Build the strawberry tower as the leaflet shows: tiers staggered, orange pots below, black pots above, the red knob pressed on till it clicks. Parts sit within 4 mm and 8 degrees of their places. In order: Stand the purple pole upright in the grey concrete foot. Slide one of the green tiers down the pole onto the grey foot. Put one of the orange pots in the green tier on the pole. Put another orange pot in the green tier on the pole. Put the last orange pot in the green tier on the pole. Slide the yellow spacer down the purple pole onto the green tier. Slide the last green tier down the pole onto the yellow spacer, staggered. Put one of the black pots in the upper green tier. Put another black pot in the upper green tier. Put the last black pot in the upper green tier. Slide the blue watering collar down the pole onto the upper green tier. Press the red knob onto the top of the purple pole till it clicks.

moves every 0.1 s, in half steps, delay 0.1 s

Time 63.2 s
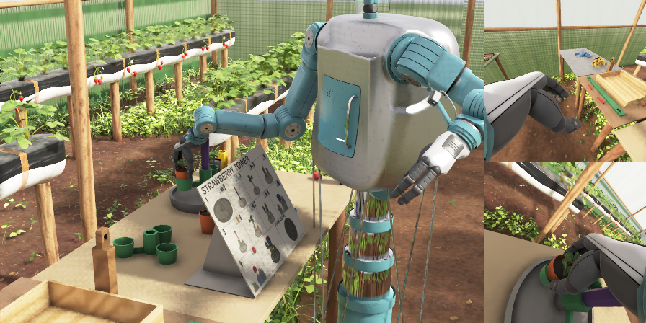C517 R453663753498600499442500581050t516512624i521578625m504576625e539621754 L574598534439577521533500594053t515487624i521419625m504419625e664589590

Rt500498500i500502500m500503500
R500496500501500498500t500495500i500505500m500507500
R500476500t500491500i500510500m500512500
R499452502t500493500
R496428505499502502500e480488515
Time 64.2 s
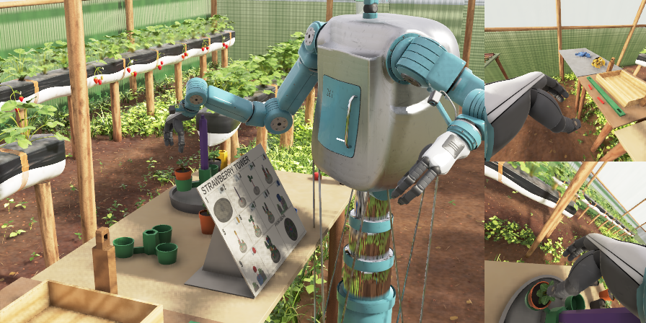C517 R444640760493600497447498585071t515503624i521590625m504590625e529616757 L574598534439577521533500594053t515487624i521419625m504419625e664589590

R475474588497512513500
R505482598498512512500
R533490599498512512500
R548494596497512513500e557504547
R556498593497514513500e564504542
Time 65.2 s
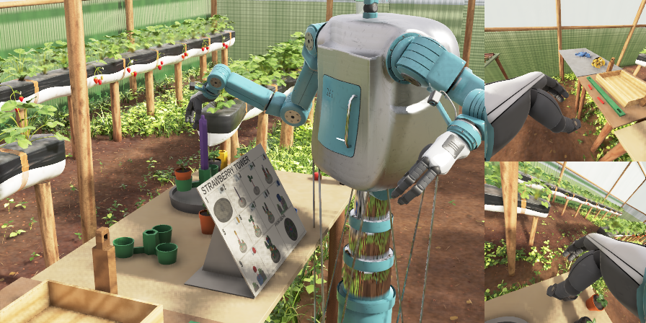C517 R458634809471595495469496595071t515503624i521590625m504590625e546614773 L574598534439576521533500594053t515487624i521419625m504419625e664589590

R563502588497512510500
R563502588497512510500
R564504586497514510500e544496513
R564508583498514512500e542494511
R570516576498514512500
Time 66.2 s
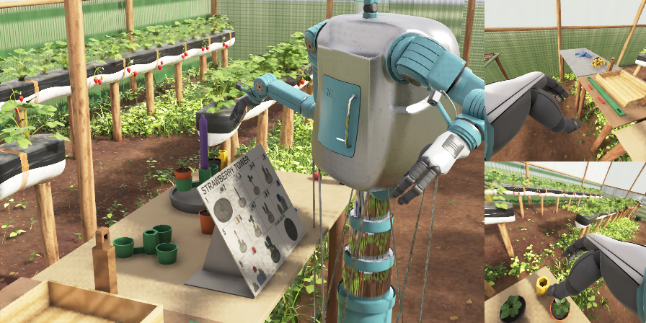C517 R496644846451587499494498600071t515503624i521590625m504590625e572615773 L574598534439577521533500594053t515487624i521419625m504419625e664589590

R568570473497512510500
R558564467497512510500
R543548473498508509500
R526532480499506504500
R513518490
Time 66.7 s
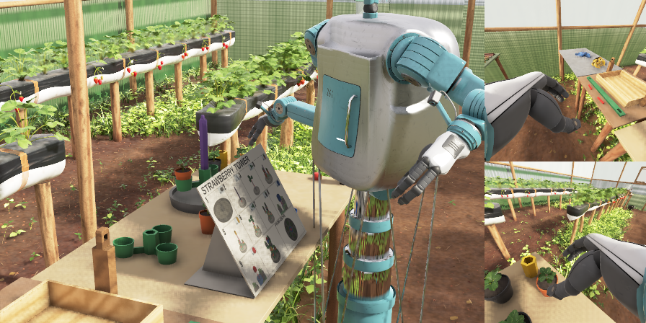C517 R512660840443582502503500600071t515503624i521590625m504590625e583621757 L574598534439577521533500594053t515487624i521419625m504419625e664589590

hold
hold
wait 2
R489516501
R479532501
R472540500
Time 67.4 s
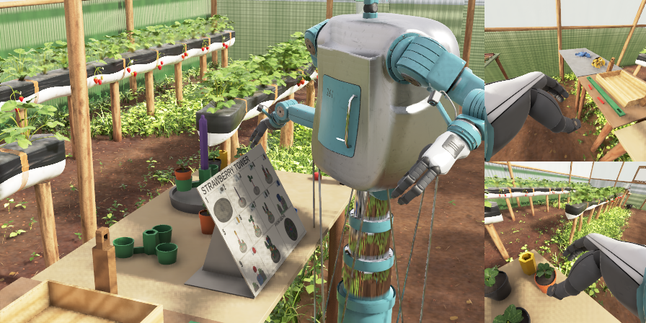C517 R512662839443582502504500600071t515503624i521590625m504590625e583621755 L574598534439577521533500594053t515487624i521419625m504419625e664589590

R470542502
R470540502
R474536500
R479530501
R484524500
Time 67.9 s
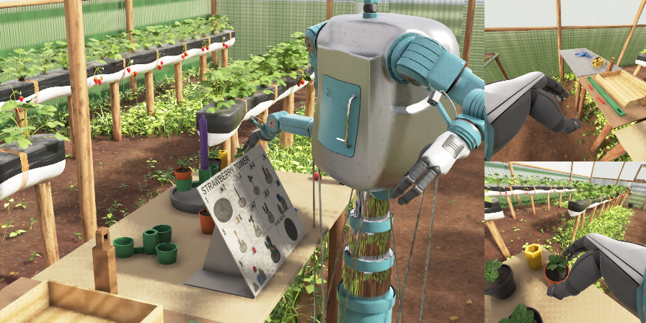C517 R504673839443582502504500600071t515503624i521590625m504590625e574623756 L574598534439577521533500594053t515487624i521419625m504419625e664589590

R490514500
hold
hold
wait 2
Rt500506500i500495500m500495500
hold
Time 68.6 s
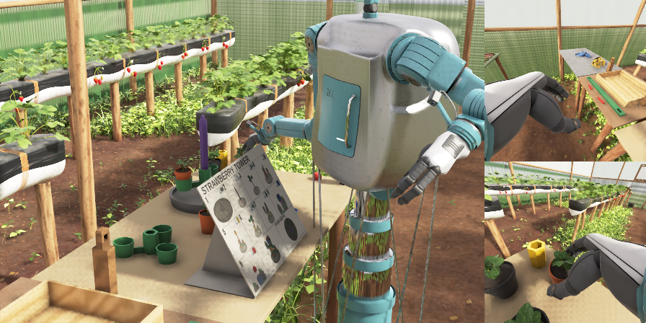C517 R502676839443582502504500600071t515503624i521589625m504590625e571623756 L574598534439577521533500594053t515487624i521419625m504419625e664589590

Rt500506500i500495500m500495500
Rt500505500i500495500m500495500
Rt500505500i500495500m500495500
Rt500504500i500495500m500495500
Rt500504500i500495500m500495500
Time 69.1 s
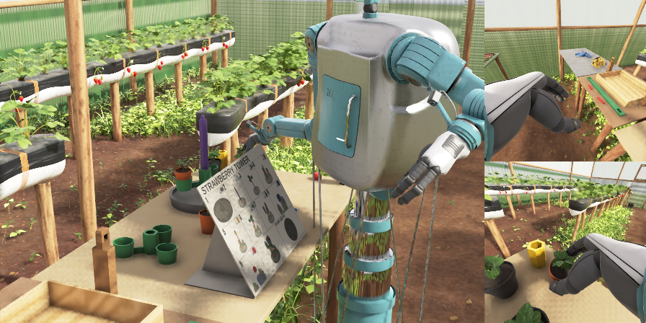C517 R502676839443582502504500600053t516512624i521581625m504581626e571624756 L574598534439577521533500594053t515487624i521419625m504419625e664589590

Rt500499500i499500500m500495500
Ri500501500m500495500
Rt500504500i500498500m500500499
Rt500510499i500494499m500500499
Rt500513499i500492499m500498499
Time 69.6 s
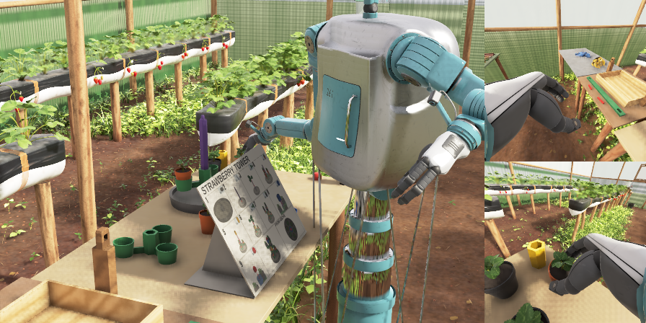C517 R502676839443582502504500600050t516513624i521579625m504578625e571623756 L574598534439577521533500594053t515487624i521419625m504419625e664589590

R500486500t500511499
R502464501t500511499m500495499
R500436497499496502500t501511499
R496412492499492502500
R491400480500488500500
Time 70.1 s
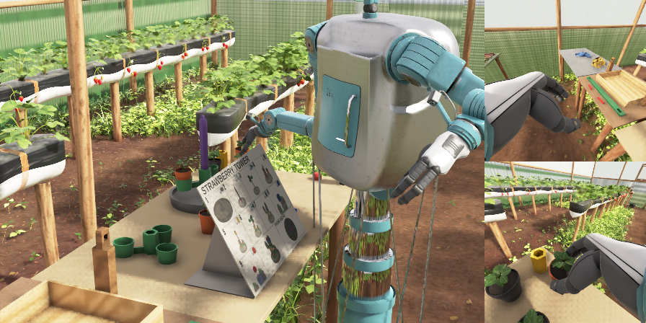C517 R502667839442582501502501600049t515514624i521578625m504577625e573623756 L574598534439577521533500594053t515487624i521419625m504419625e664589590

R481402464500484500500e530490511
R473412447500482500500e525492507
R466422434500482500500e516496500
R461444421500482500500
R456468412500480500500
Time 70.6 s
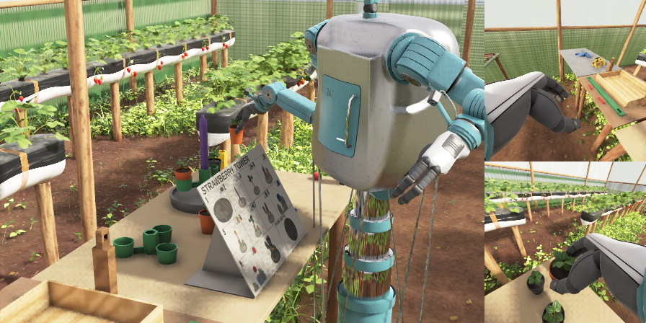C517 R495643825443582493488500599049t515514624i521578625m504577625e580621758 L574598534439577521533500594053t515487624i521419625m504419625e664589590

R454490405499480502500
R453506402499482502500
R454514405500482500500
R456518412500482500500e491510470
R462518427500486500500e504502493
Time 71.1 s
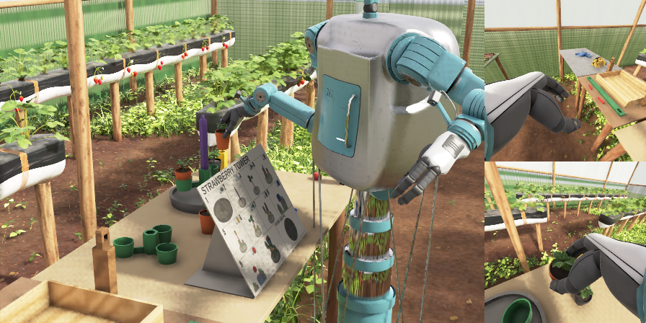C517 R482643797445582483470500595049t515514624i521578625m504577625e577625748 L574598534439577521533500594053t515487624i521419625m504419625e664589590

R473514447499490502500e511496512
R486510470499494502500e511494515
hold
R498500499500498500500
hold
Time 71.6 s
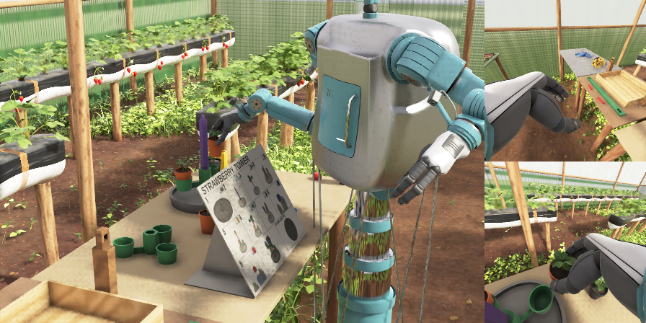C517 R478645790446582480465500594049t515514624i521578625m504577625e579624750 L574598534439577521533500594053t515487624i521419625m504419625e664589590

hold
hold
R494504479e501500498
R485510459e501500498
R482516449e502498504
R484524450500500497500e502496510
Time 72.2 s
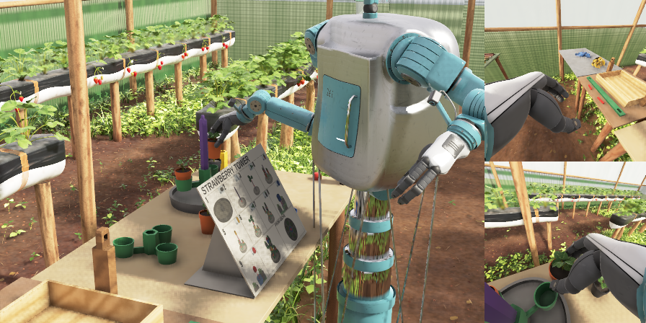C517 R476646785446582480464500593049t515514624i521578625m504577625e579624750 L574598534439577521533500594053t515487624i521419625m504419625e664589590

R489538466e504496514
R496550483e507494516
R497546495e509492520
R498538499e507490524
R500528500e505492519
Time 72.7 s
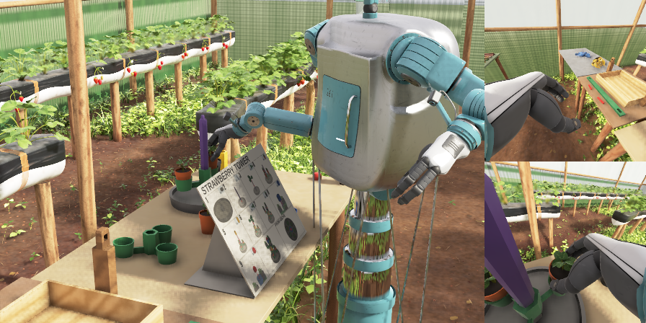C517 R474657778447582480465500594049t515514624i521578625m504577625e581623753 L574598534439577521533500594053t515487624i521419625m504419625e664589590

R500520500e504496514
R502510501e501498508
Re502498504
hold
hold
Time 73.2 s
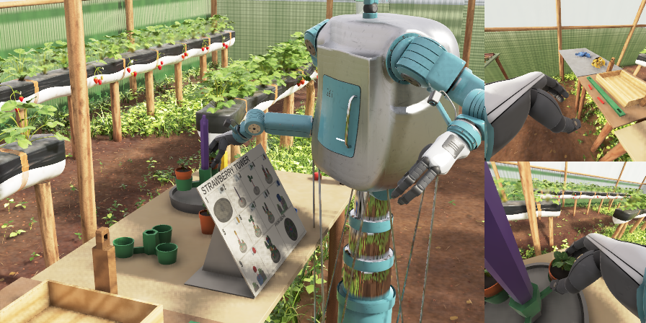C517 R474661778447582479465500594049t515514624i521578625m504577625e581621757 L574598534439577521533500594053t515487624i521419625m504419625e664589590

hold
hold
R500500500499500502500t501508500i499494500m501497500e502498504
Rt500503500i500498500m500499500e503496513
Rt500499500i500501500m500501500e502494517
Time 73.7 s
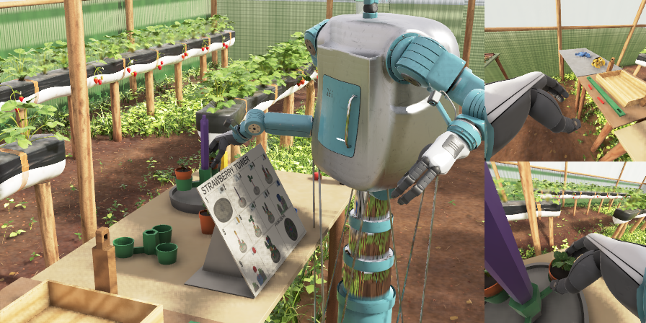C517 R474661778447582479464501593049t515514624i521578625m504577625e582621757 L574598534439577521533500594053t515487624i521419625m504419625e664589590

Rt500499500i500502500e502494517
Rt500498500i500502500m500502500e499492517
R502496501501500498500t500498500i500502500m500503500e500492518
R510480503t500495500i500505500m500507500e510488519
R522460508t500492500i500509500m500510500e525484520
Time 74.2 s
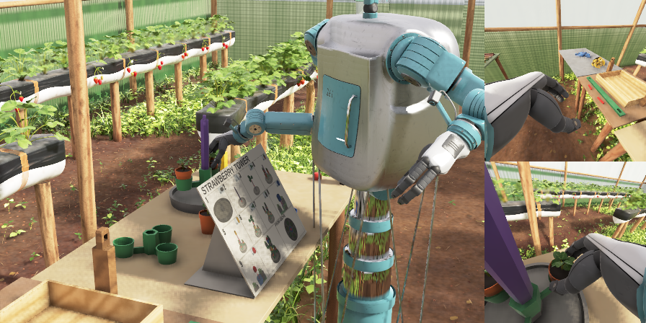C517 R474661778447582479465501594054t515511625i521581625m504580625e582619761 L574598534439577521533500594053t515487624i521419625m504419625e664589590

R538440510500496500500t500494500e541470531
R551432508499488502500
R565446494499476502500
R570470472499468502500
R550486443497464503500
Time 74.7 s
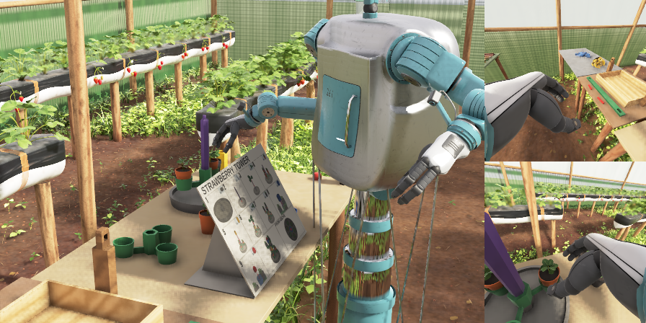C517 R486647779449582474456501590071t515504625i521590625m504590625e595609770 L574598534439577521533500594053t515487624i521419625m504419625e664589590

R525496419496464502500
R507502410496464502500e503480521
R496504407497464500500e487490525
R489504406499462502500e473498527
R484508406497462503500
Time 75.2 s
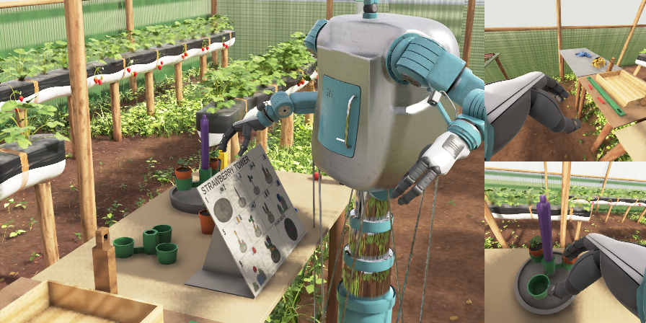C517 R493646757459580457429501571071t515504625i521590625m504590625e602601775 L574598534439577521533500594053t515487624i521419625m504419625e664589590

R478514410496464502500
R473520413496464502500
R467526414496462502500
R466530415497462500500
R464532418499464502500
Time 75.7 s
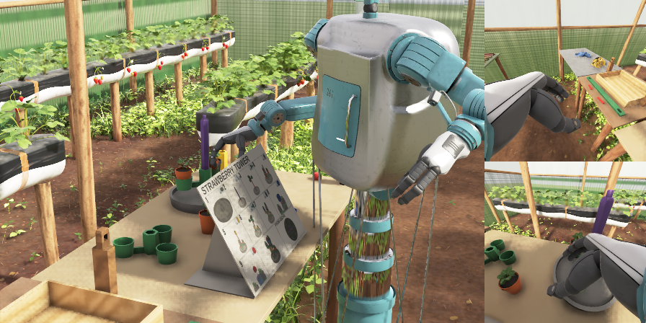C517 R486651730476578442408501539071t515504625i521590625m504590625e583606782 L574598534439577521533500594053t515487624i521419625m504419625e664589590

R461536421497464503500
R460538426496466502500
R462536436497470500500
R471526453499476502500
R480518471499484502500
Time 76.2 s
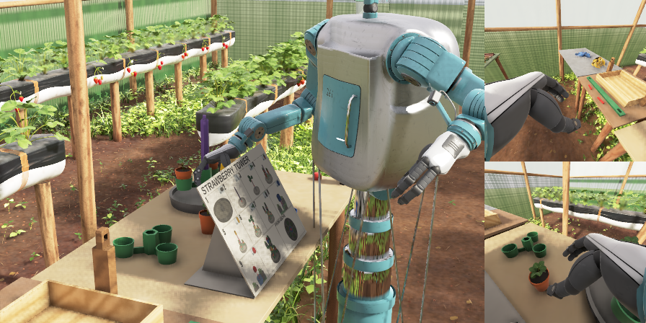C517 R477660710494577436400500509071t515504625i521590625m504590625e559609783 L574598534439577521533500594053t515487624i521419625m504419625e664589590

R491508485
R497502495
hold
hold
hold
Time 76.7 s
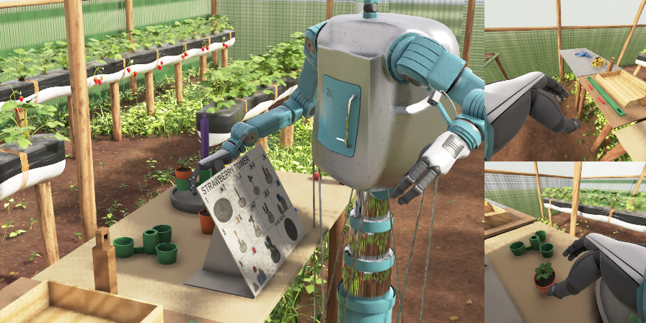C517 R475662707497577436400499504071t515504625i521590625m504590625e556609782 L574598534439577521533500594053t515487624i521419625m504419625e664589590

R502514488
R502530476
R500538469500498500500
R498540467
R500538469
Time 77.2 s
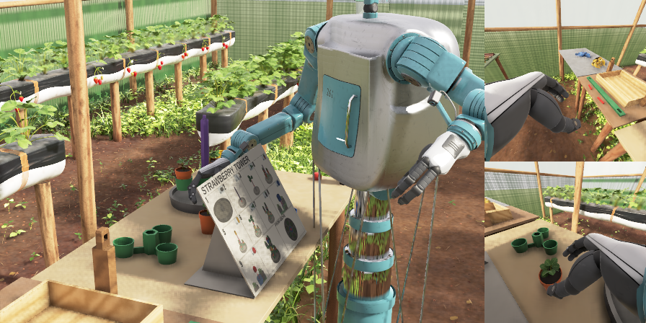C517 R475668702497577436400500504071t515504625i521590625m504590625e556613778 L574598534439577521533500594053t515487624i521419625m504419625e664589590

R501534470
R499528476
R500524482
hold
R500504497
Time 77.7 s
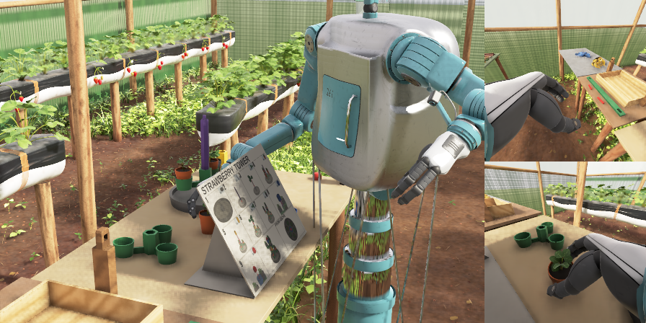C517 R475676695498577436400500503071t515504625i521590625m504590625e555618769 L574598534439577521533500594053t515487624i521419625m504419625e664589590

R500500500
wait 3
Rt500505500i500495500m501495500
hold
Ri500495500m500495500
Rt500504500i500495500m500495500
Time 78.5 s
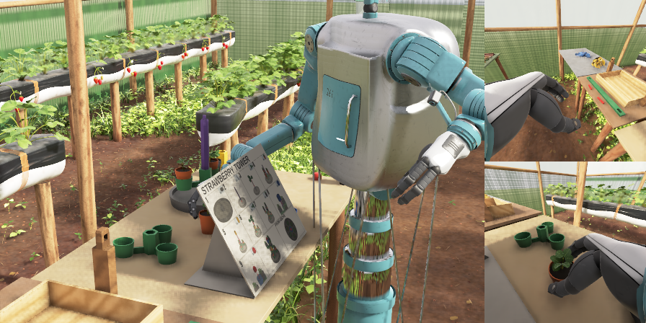C517 R475676695497577436400500504062t515508625i521585625m504585625e555618769 L574598534439577521533500594053t515487624i521419625m504419625e664589590

Ri500495500m500495500
Rt500504500i500495500m500495500
Rt500504500i500495500m500495500
Rt500504500i500495500m500495500
Rt500499500i500500499m500498500
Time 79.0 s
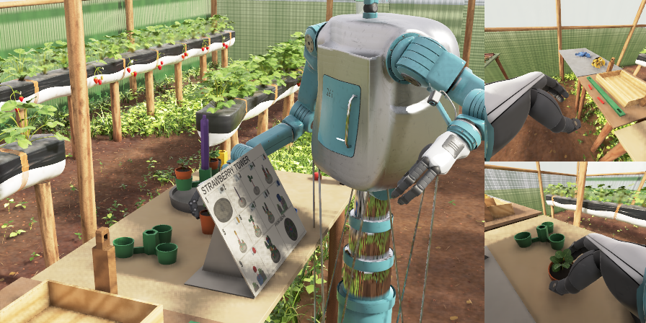C517 R475676695497577436400500504052t515512625i521579626m504578625e555618769 L574598534439577521533500594053t515487624i521419625m504419625e664589590

Rt500504500i500498500
Rt500509499i500496499
Rt500512499i500493500m500498499
R500486500m500497499
R500462500t501511499i499491499m500495499e497492516
R493440505498506499500
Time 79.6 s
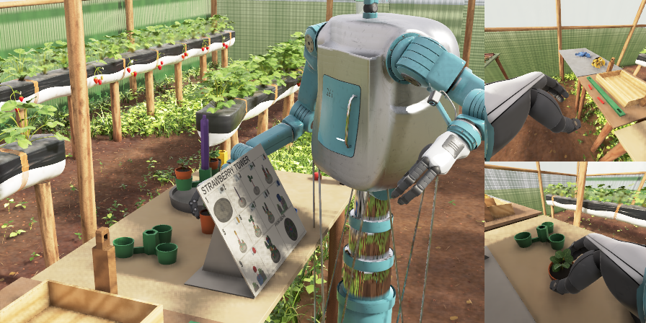C517 R475675695497577436400500504050t515513624i521578626m504578625e555618769 L574598534439577521533500594053t515487624i521419625m504419625e664589590

R484426513500516500500
R471430523500526500500
R452450536500532500500
R442468546500536500500
R441472550500540500500
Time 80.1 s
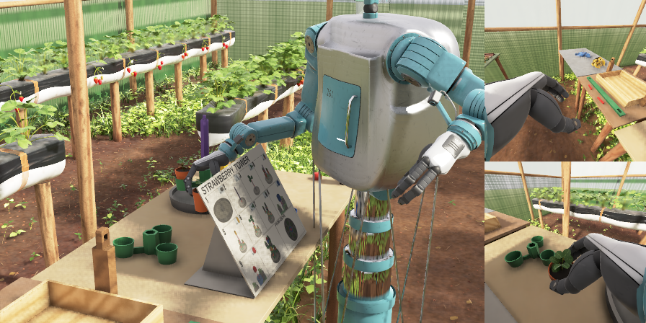C517 R469659700487577437402500521049t515513625i521578625m504577625e559619768 L574598534439577521533500594053t515487624i521419625m504419625e664589590

R460466552500540500500
R490458556501538498500
R525456552502538501500e550510474
R554458539502538501500e573508462
R572462528500540500500e580502465
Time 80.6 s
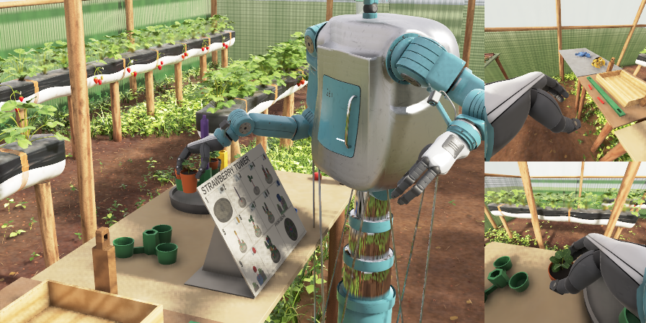C517 R461649715466577446416500554049t515513625i521578625m504577625e565623759 L574598534439577521533500594053t515487624i521419625m504419625e664589590

R579466523500540500500e571492486
R579474526500538500500e563486505
R576478534501538498500e555480514
R566486546501538498500e546476522
R553496559500538500500e536476532
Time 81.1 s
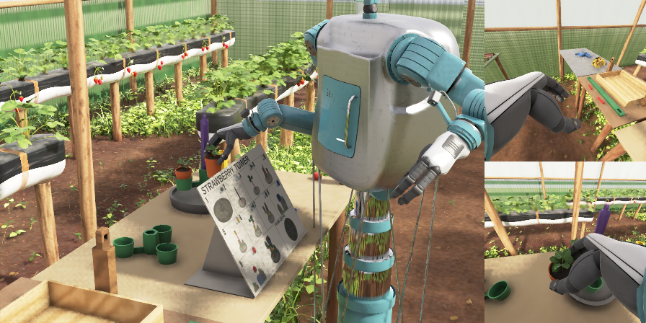C517 R481641724449577462441500581049t515513625i521578625m504577625e583621756 L574598534439577521533500594053t515487624i521419625m504419625e664589590

R537508569500538500500e525482526
R522516575500538500500e515488513
R508520576501538498500e503496505
R497524573501536498500e489502507
R492520561502530501500e485506503
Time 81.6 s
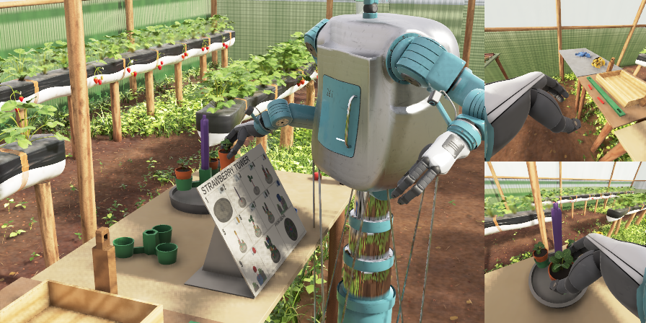C517 R489643744439577483473500596049t515513625i521578625m504577625e589617761 L574598534439577521533500594053t515487624i521419625m504419625e664589590

R491516542502522501500e488508495
R495510525501512498500
hold
R502500501500502500500
hold
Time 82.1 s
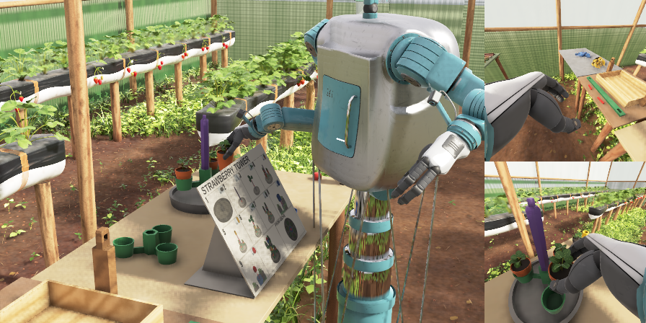C517 R487646754437577494490500599049t515513625i521578625m504577625e587618761 L574598534439577521533500594053t515487624i521419625m504419625e664589590

hold
R498500499
hold
R500500500
hold
R496502492
R492506475
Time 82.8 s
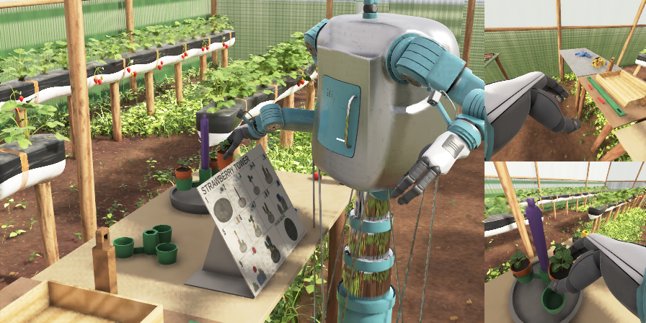C517 R487646754436577494490500600049t515513625i521578625m504577625e587618761 L574598534439577521533500594053t515487624i521419625m504419625e664589590

R488516467e483512486
R490530468e477506502
R494538479e481502510
R498544490e493502505
R500540497
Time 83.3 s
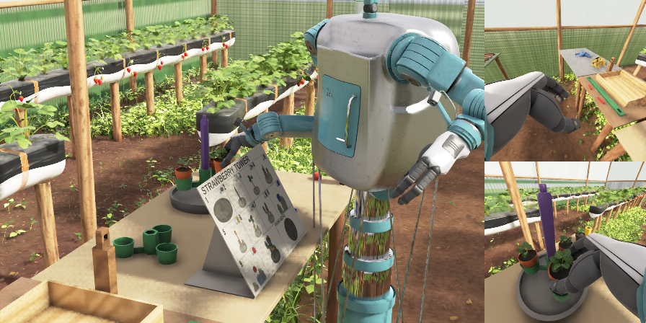C517 R485653747436577494491499600049t515513625i521578625m504577625e582620759 L574598534439577521533500594053t515487624i521419625m504419625e664589590

R500532500
R502522501
R502516501
R500512500
hold
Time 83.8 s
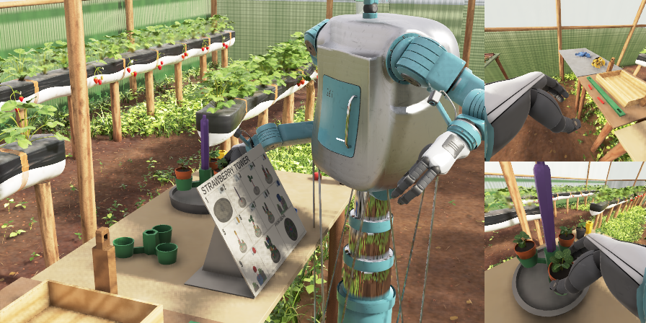C517 R485660747436577494490500600049t515513625i521578625m504577625e582621759 L574598534439577521533500594053t515487624i521419625m504419625e664589590

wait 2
Rt500506500i500496500m500498500
R502500501500500503500t499500500i500499500m500499500
Rt500499500i500501500m500501500
R500500500500500500500t500499500i500502500m500502500
Rt501498500i500503500m500503500
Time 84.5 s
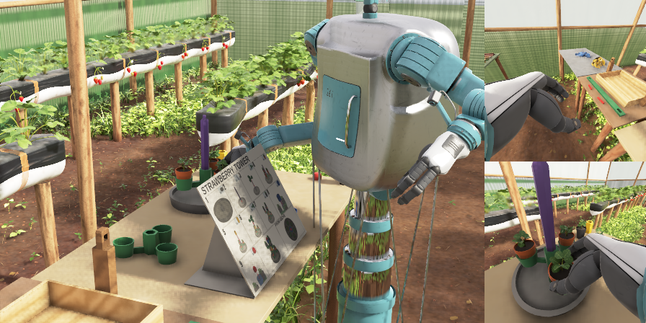C517 R485661747435576494490499600052t515511625i521579625m504578625e583620758 L574598534439577521533500594053t515487624i521419625m504419625e664589590

R503496500t500498500i500503500m500503500
R514480501t500493500i500508500m500509500
R526460503501500498500t500495500
R533434507e523484519
R528416513498502499500e517484524
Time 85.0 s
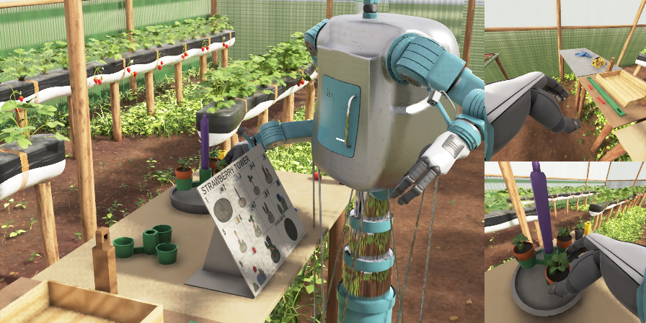C517 R488657748436577494490499600066t515506625i521586626m504586626e585619759 L574598534439577521533500594053t515487624i521419625m504419625e664589590

R493418531498504499500e485496521
R458432548500504497500e454506522
R453454573501504498500e458498533
R468474596501504498500e483482546
R484486608500504497500e502470551
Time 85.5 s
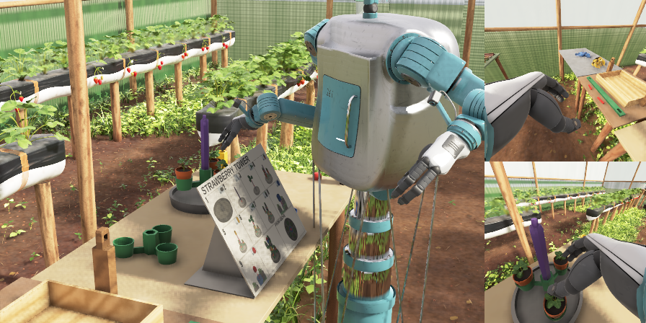C517 R484637761437578496494500600068t515505625i521588626m504588625e580616769 L574598534439577521533500594053t515487624i521419625m504419625e664589590

R492492610500506497500e510466547
R495498610501506498500e515466541
R498504610501506498500e516466537
R504512609501506498500e517468530
R508518610501504498500e515472525
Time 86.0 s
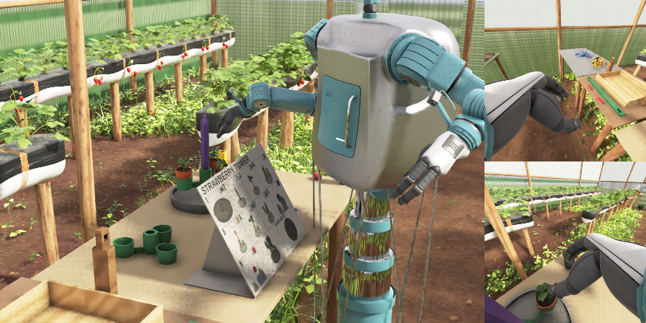C517 R482637788439579498497500600068t515505625i521588626m504588625e583609778 L574598534439577521533500594053t515487624i521419625m504419625e664589590

R511524607501504498500e513474521
R513528604501506498500e508478519
R517536602501506498500e504482517
R521542600500506497500e501486514
R522546596500506497500e495488512
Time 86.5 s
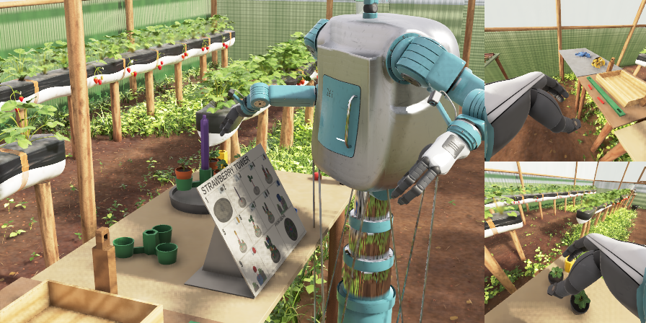C517 R485644817440580501502500600068t515505625i521588626m504588625e586602785 L574598534439577521533500594053t515487624i521419625m504419625e664589590

R525552593e490492512
R526552588503504497500e485494511
R523548579503506497500e480496512
R519536559e481498508
R512524539
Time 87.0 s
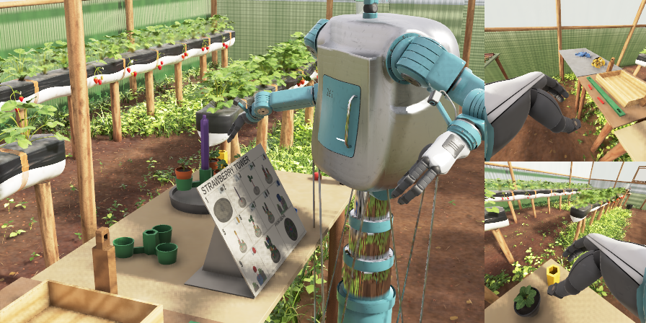C517 R491657841442582503506500600068t515505625i521588626m504588625e583599788 L574598534439577521533500594053t515487624i521419625m504419625e664589590

R505512519500502500500
hold
R500500500
hold
hold
R490516500t500504500i500496500m500495500
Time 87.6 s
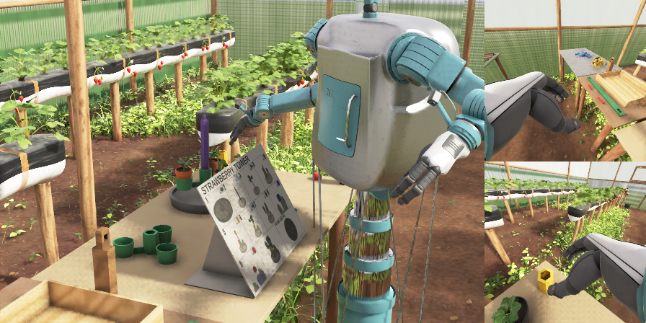C517 R493660847442582504507500600068t515505625i521588626m504588625e581599789 L574598534439577521533500594053t515487624i521419625m504419625e664589590

R479534501
R470542502i500496500m500495500
R469544503t500503500i500496500
R472542503501500498500t500503500
R476538501t500503500
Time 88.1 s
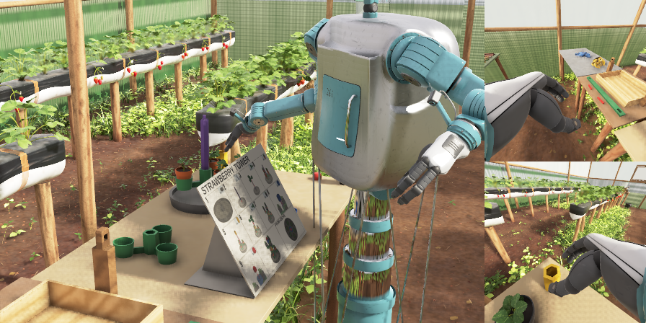C517 R487668847442582504507500600059t515509625i521583626m504582626e573604787 L574598534439577521533500594053t515487624i521419625m504419625e664589590

R479530501i500498500m500498500
R483522502i501500500m500499500
R492512501t500502500i500498500m500499500
Rt500501500i500501500m500501500
hold
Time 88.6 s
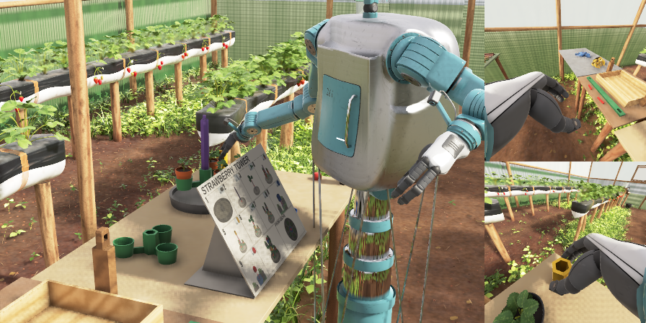C517 R482676847443582505507499600054t515512625i521580626m504581626e564608784 L574598534439577521533500594053t515487624i521419625m504419625e664589590

hold
R500500500
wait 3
Re497518482
Re491534464
Re484536456
Re479532457
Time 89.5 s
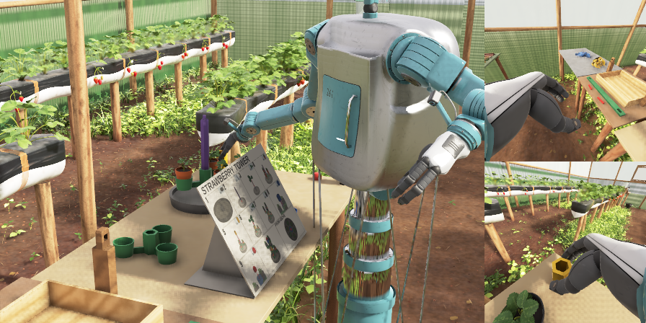C517 R482676847443582504507500600054t515512625i521581626m504582626e562613778 L574598534439577521533500594053t515487624i521419625m504419625e664589590

Re474530456
Re470528457
R500500500500500500500e466524459
Re468516466
R500502500
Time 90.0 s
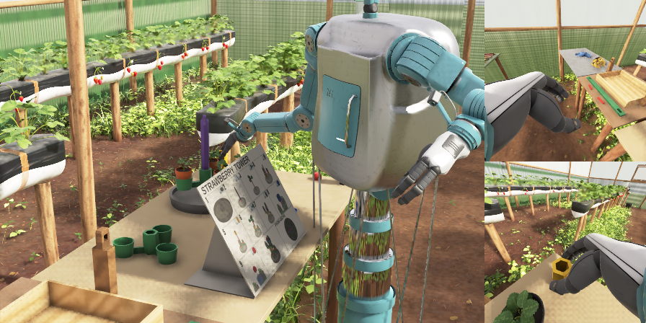C517 R483676847443582504507500600054t515512625i521581626m504582626e557618769 L574598534439577521533500594053t515487624i521419625m504419625e664589590

hold
R500500500
hold
Ri500499500m500499500
Rt500505500i500495500m500495500
